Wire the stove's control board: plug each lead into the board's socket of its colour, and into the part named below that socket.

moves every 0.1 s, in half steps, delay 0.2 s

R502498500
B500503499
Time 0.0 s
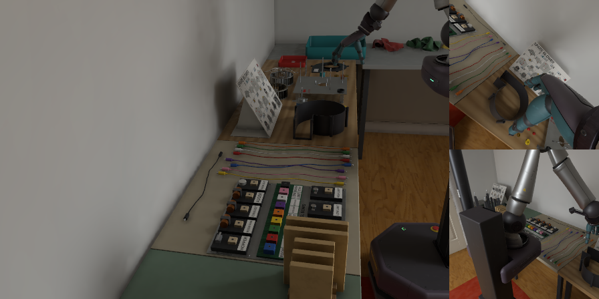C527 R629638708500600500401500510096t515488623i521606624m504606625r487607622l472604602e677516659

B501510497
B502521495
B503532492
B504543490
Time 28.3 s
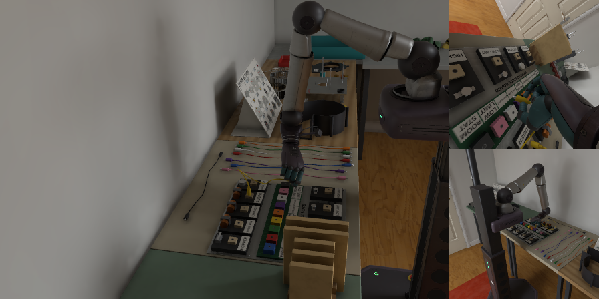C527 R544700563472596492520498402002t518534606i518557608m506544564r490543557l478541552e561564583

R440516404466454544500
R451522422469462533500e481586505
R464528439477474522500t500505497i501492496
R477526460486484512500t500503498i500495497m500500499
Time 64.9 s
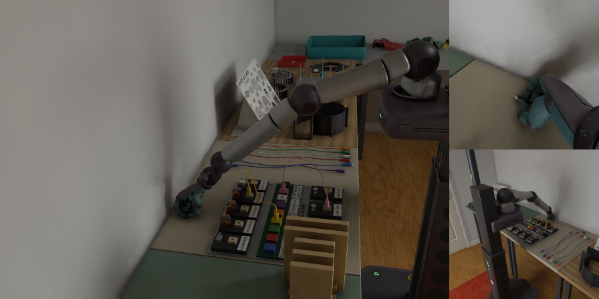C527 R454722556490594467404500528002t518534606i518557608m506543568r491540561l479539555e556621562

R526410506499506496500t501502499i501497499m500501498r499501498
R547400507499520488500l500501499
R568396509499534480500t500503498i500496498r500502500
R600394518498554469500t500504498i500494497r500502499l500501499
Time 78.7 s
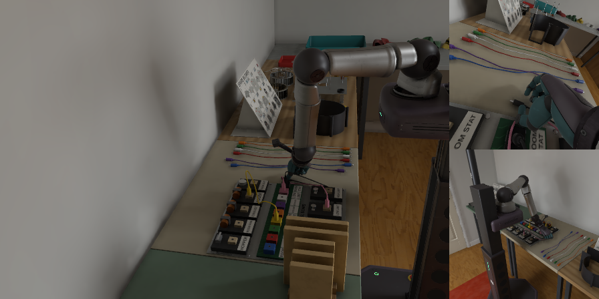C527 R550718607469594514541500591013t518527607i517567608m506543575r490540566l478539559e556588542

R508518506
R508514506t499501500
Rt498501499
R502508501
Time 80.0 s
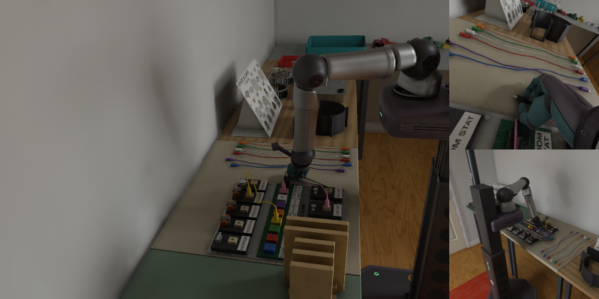C527 R550722608469594514541500591005t518532607i518560608m506543575r490540566l478539559e556593543

Rt500502498i501497498m500500499
Rt500506497i501494497m500500497r500500497l501500498
Rt500508496i501491495
Ri501492496m500500497r500500497l501501497
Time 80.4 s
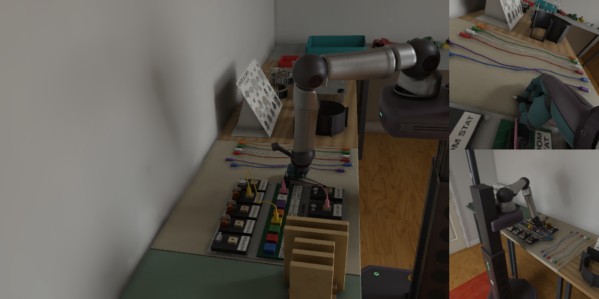C527 R550722608469594514541500591003t518532606i519558608m506543574r490540566l478539559e556593543

Rm500500497r500500497
R502498501m500500497r500500497l501500498
Rt500508496m500500497r500500497l500500498
R502494501t500507497i501493497m500500497r500500497l500500498
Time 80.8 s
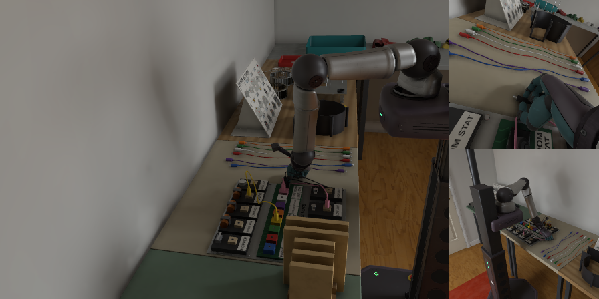C527 R550722608469594514541500591002t518533606i519557608m506543570r490540562l479540556e556593543

R502480501500500498500t500504498i501495498m500500497l500500498
R500460502499496494500i501496498m500500497r500501498l500501498
R498436500495488481500m500501498
R496418499491480465500i501495498
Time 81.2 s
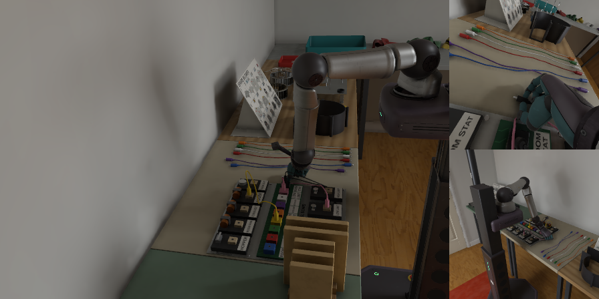C527 R550720608470594514541500591002t518534606i518557608m506543566r490540559l479540554e556592544

R487404497487472450500r500502499e515360647
R476396496487466439500t500505498i501494497e530368668
R445402485490460430500t500506497i501493496m500501499l500500499e534410650
R410418471495456423500i501492496r499501499
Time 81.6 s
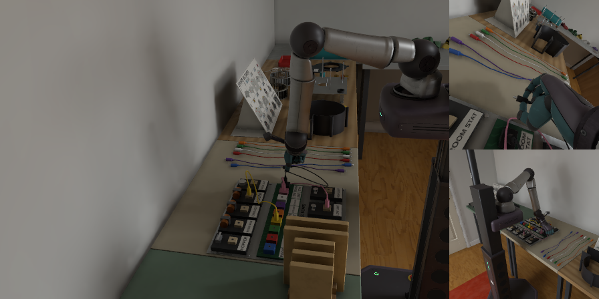C527 R549706607489599507529497596002t518534606i519558609m506544565r490541558l478541553e556574557

R384452459500456418500t501507497m500501498l500501499
R377486455503458417500t501508496i502491495r499501499
R396526458507460422500
R423554466511464429500
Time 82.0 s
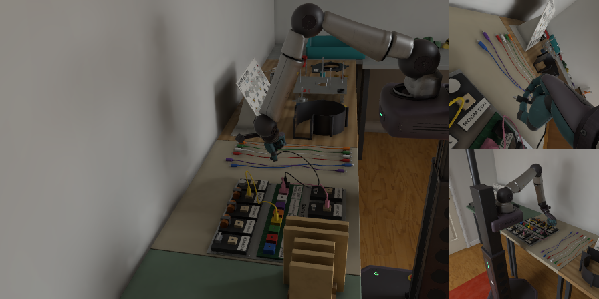C527 R535693603533594507502492600002t517534606i518557608m506545563r490543557l478542552e560564577

R457570478513472445500i501492496r500500499
R481570488511480464500
R495550497508488482500
R500526500t501507497
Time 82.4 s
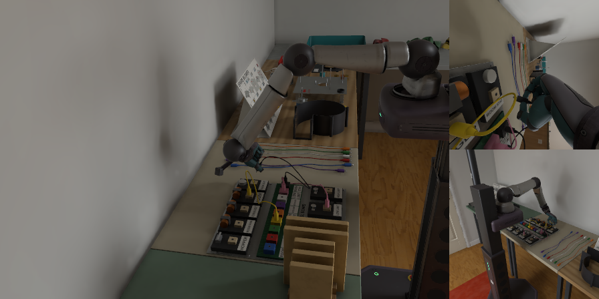C527 R523701598565573521479491597002t517534606i519557608m506545563r489543556l478542551e553591570

Rt500505498i501494497
Rt500504498i501495498
Rm500499501r500500501l501499501
Rm500499502
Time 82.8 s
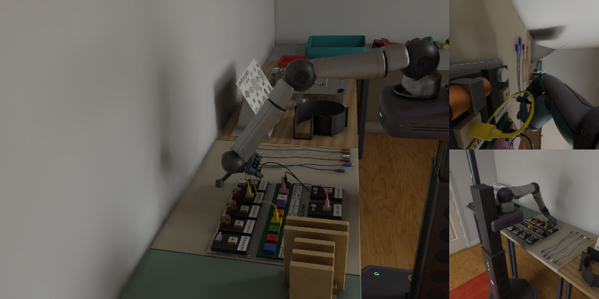C527 R523705598568569525475490596003t517534607i518557608m506545563r490543556l478542551e553603567

R502500501
R497506497
R490514494
R488520493
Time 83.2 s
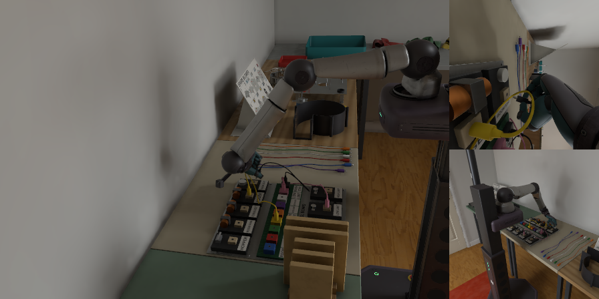C527 R522706598568569525475489596002t517534607i518557609m506544564r490543557l479541552e553603567

R491520496
R493514498
R492506500
R489500499
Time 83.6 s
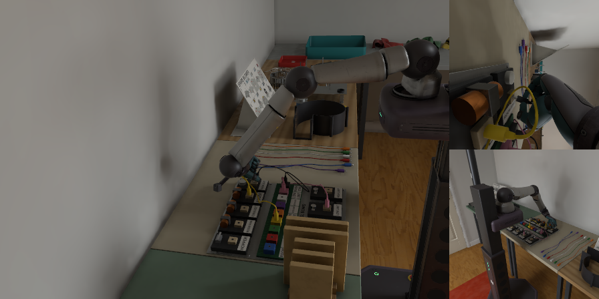C527 R520709597568569525475489596002t517534607i518557609m506544565r490543557l479541552e554608566

R485500498t501505498i501494497
Ri501493497m500500499
Rt502506497i502492496r500500499l500500499
R500500500t502507497
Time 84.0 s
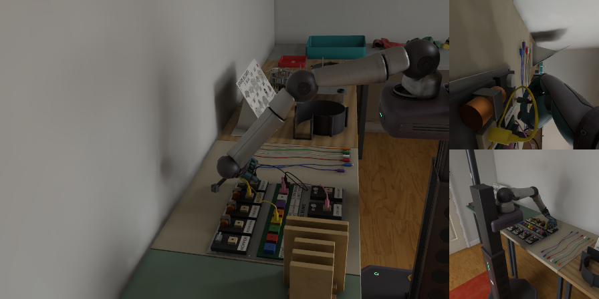C527 R518709597568569525475489596002t516534606i518557609m506544565r490543557l479541552e554611565

Rt502508496i502491495m500501499l500501499
hold
hold
Rt503516492i503484490m500499501r500500501l501500501
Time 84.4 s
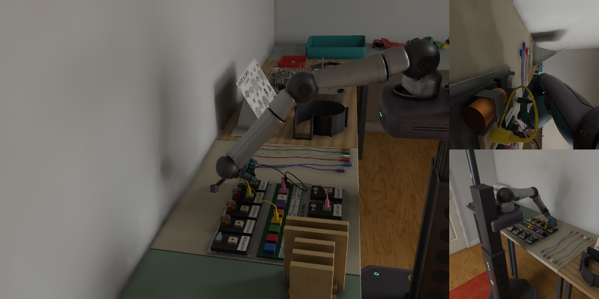C527 R517709597568569525475489596002t517534606i519557609m506545563r490543556l478542551e555612565

Rt504524484i504477482
R500502500t505527481i506475479
Rm500501499r500500499
R500508502i506474479l500500499
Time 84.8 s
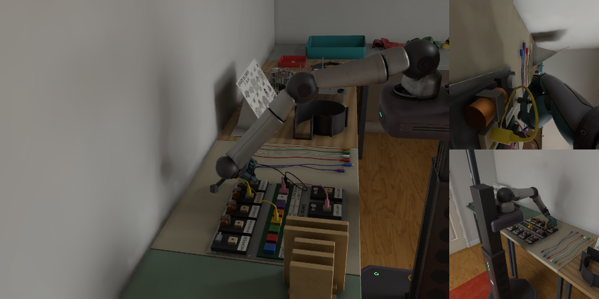C527 R517709596568569525475489596001t517534606i518557608m507544564r490543557l479542552e555612565

R502518501t505527481
R502524501500498498500
R502526501500498494500
R502522501501500498500
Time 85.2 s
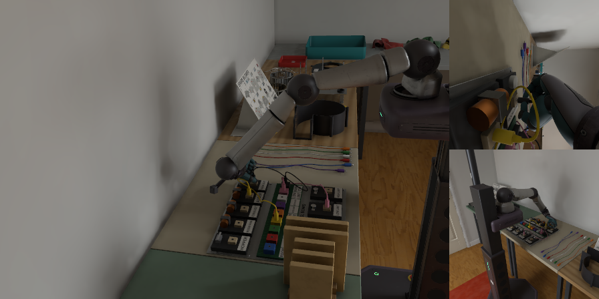C527 R517710596568569526475489596001t515535606i518558609m506545563r490543556l478542551e555614565

R504516501498500507500
hold
R504514501497500503500
R504510501499500496500
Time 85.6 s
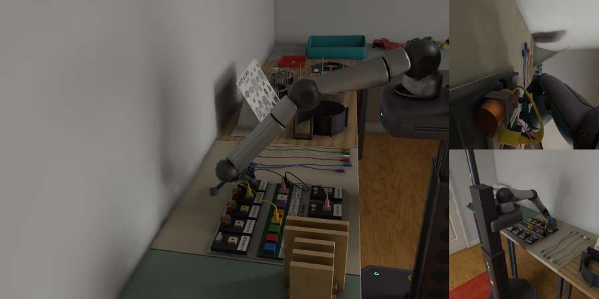C527 R517712596567569526474489596001t514536606i518558609m506545563r490543556l478542551e556618564

R504506501
R504502501
R504500501
hold
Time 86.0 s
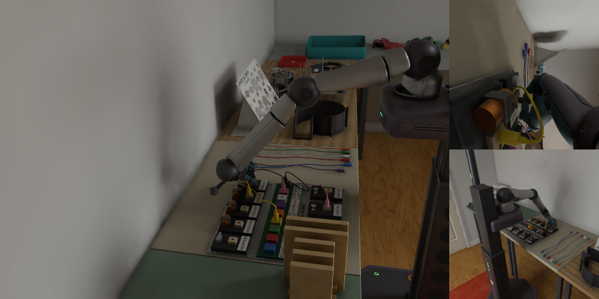C527 R517712596567569526474489596001t514536606i518558609m506545563r490543556l478542551e555616564

hold
R502500501i507473477
Rt506523485i505476481m500499501l500500501
Rt505512494i503489491m500499505r500499504l500500503
Rt503497500i500504497m500498508r500497506l501498506
Rt502492500i498509498m500500506r500498505l501498507
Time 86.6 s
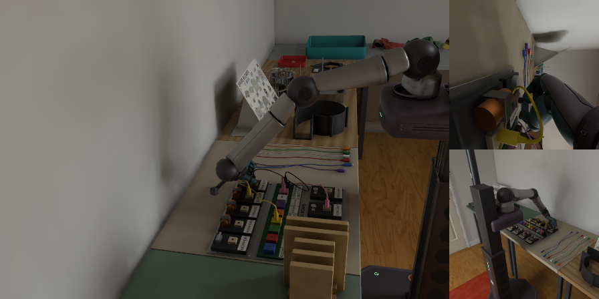C527 R517712596568569526474490596001t514535606i518558609m506545563r490543556l478542551e555615565

Rt502490501i494510499m500500504r500499504
Rm500500505r500500504l500499503
Rt500498500i499502500r500500505
Rt500501500r500500505
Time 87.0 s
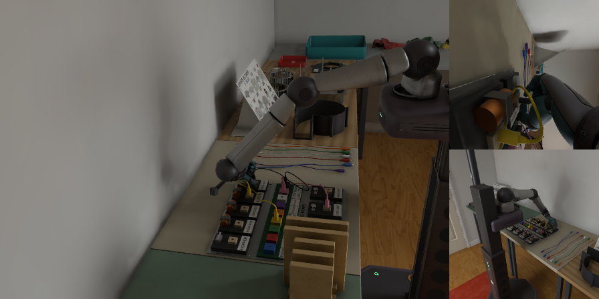C527 R517712596568569526474490596010t517529606i518565607m506544570r490540562l479540558e555615564

R500488502i500499500m499500503r500501505
R494468500500502502500
R483440498498504509500e490440501
R473420499494506518500m500501500r500500499
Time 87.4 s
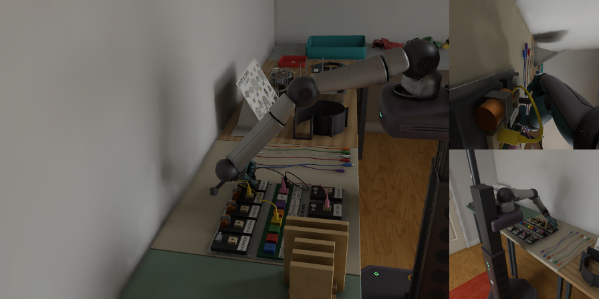C527 R517711596568569526474490596013t517527606i517567607m506543574r490540567l479539559e555615564

R469404508491510529500m500500499
R466392521489514538500r500500498
R473392554487518545500r500500498
R485404597488520549500
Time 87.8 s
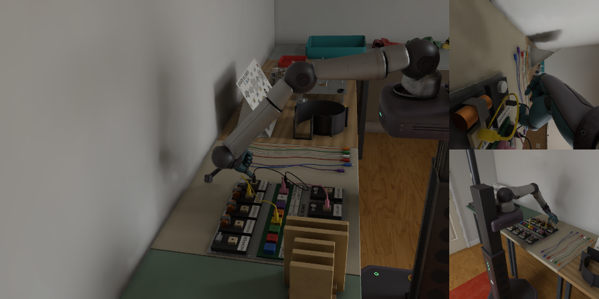C527 R512700596562575522478490597013t517527606i517567607m506543575r490541568l479539559e553601566

R502432638489520552500e536378592
R517462663492522556500e543402596
R524496674494522557500e542436592
R522522674494524559500e535474590
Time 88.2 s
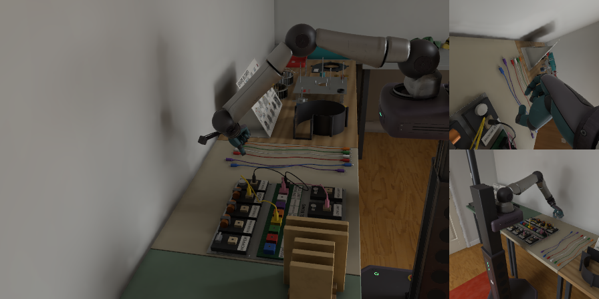C527 R508684609540591510492493599013t517527606i517567607m506543574r490541567l479539559e556576579

R508554653498524558500
R492582624500524558500
R476602585504522555500
R469608555505520550500
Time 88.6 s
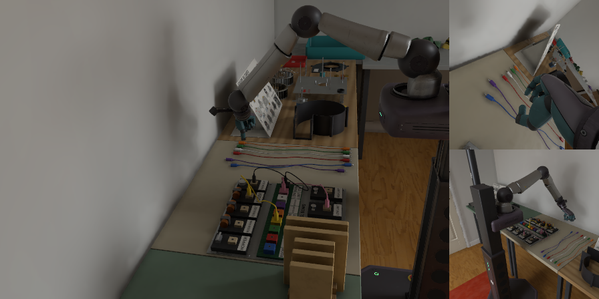C527 R509686639507600504508496600013t517527606i517567607m506543574r490541567l479539559e563569595

R467602531505518544500
R469590516505514536500
R477566506504510526500
hold
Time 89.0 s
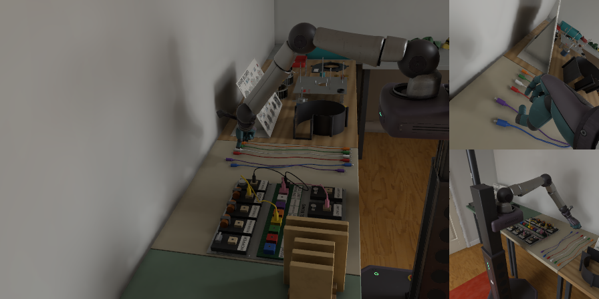C527 R504704652477597506522499598013t517527606i517567607m506543574r490541567l479539559e561584598

hold
R502500500
hold
hold
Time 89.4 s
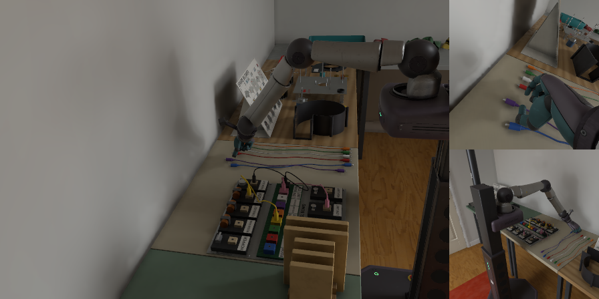C527 R500712653467594509526500596013t517527606i517567607m506543574r490541567l479539559e559594596

hold
R487518505
R475538508
R470546512
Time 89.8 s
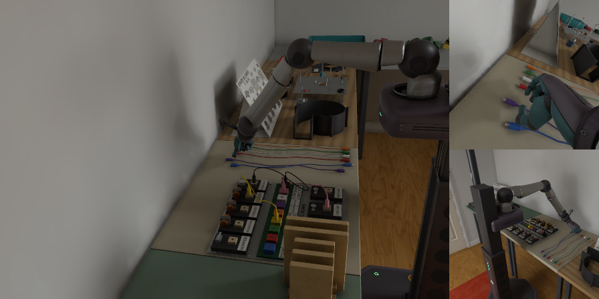C527 R500713653467594510526499597013t517527606i517567607m506543574r490541567l479539559e559594596

R473540509498500500500
R483528504
R492522502
R500512500
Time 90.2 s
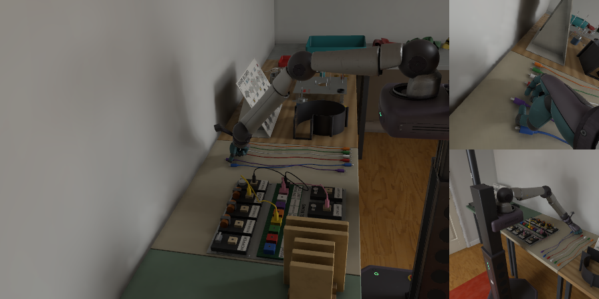C527 R495720654467594509526500597013t517527606i517567607m506543574r490541567l479539559e560605599

R504506499
hold
hold
Rt500504500i501495500
R504500499
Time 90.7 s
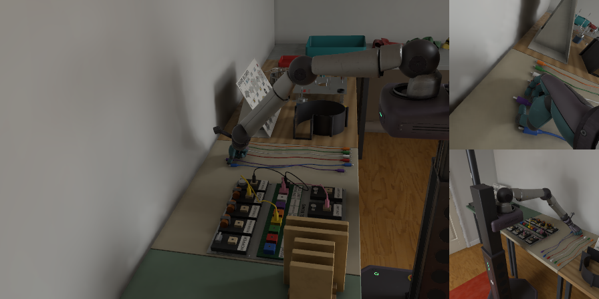C527 R494722654467594509526500597012t518528606i517567607m506543574r490541567l479539559e561609599

hold
Ri500495500
Rt499502500
Ri500495500
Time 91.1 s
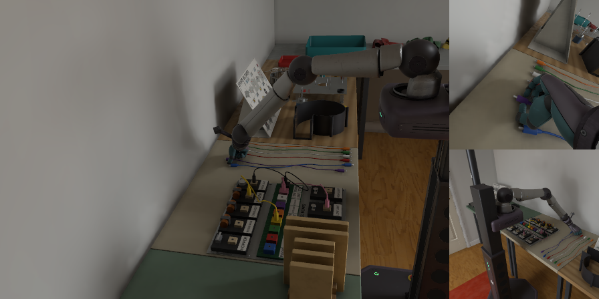C527 R494722654467594509526500597007t518531606i518563607m506543574r490541567l479539559e561609599

Rt500503500i501495500
Rt500501500
Rt500501499i500499499m500501500r500500499
Rt500504497i500497497m500500497r500500497l500501498
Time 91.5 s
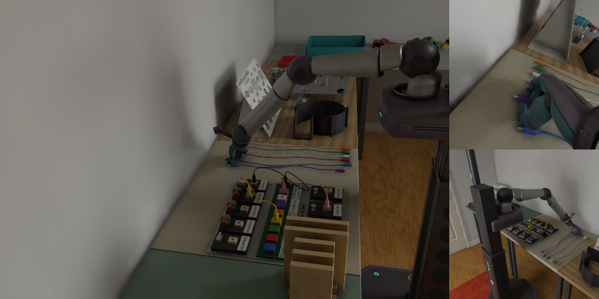C527 R494722654467594509526500597003t518533606i519558608m506543574r490541567l479539559e561609599

Rt501507496i501494496l501500497
Rt501505498i501495498m500500497r500500497l501501497
Rt500502500i501496499m500500497r500500497l501501498
R502496500i500497499m501500497r500500497l500500498
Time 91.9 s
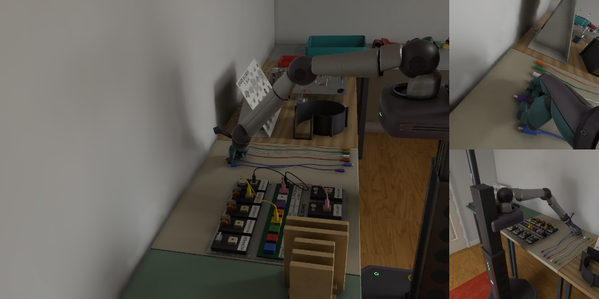C527 R494722654467594509526500597001t518534605i519558607m506543572r490541564l479539557e561609599

R502494500i500497499m501500497r500500497l500500498
R502476500m500500497r500500497l500500498e492480494
R504456499m500500497l500501498
R503430497501496498500
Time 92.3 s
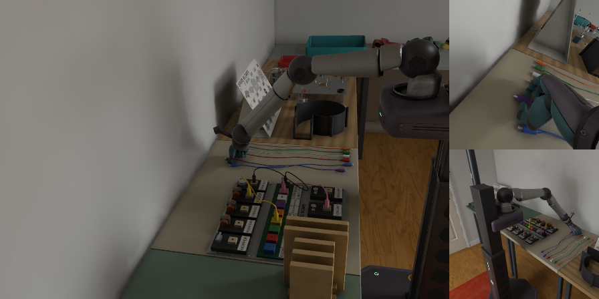C527 R494722654467594509526500597002t518534606i518558608m507543568r490540561l479540555e561609599

R506412492500490492500m500501499r500501499
R508394482500478485500
R515380469500468477500
R523372447503456470500m500501499r499501499
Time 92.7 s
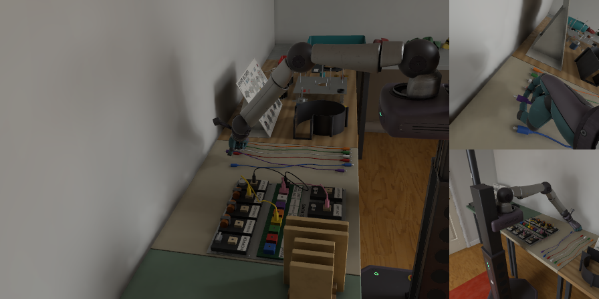C527 R495710653469595508523499597002t518534606i518558608m507544566r490541559l479541553e560598598

R536370423503450464500e522350465
R548386391507444461500t500503498i501495498l500501499e522358441
R560408365510442460500t500504498m500500499r500501498e523374422
R570438344516438459500t500505497i501494497m500500498l500501499
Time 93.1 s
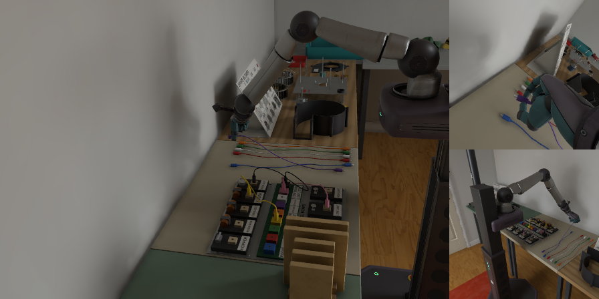C527 R500688643485599504496496600003t518534606i518558608m506545565r490542558l478541553e562573596

R573460335520436458500t500506497i501494497l500500499
R576478330525432459500t501507497i501493496
R576486330529430460500t501506497
R578496329532430463500t501507497i501492496
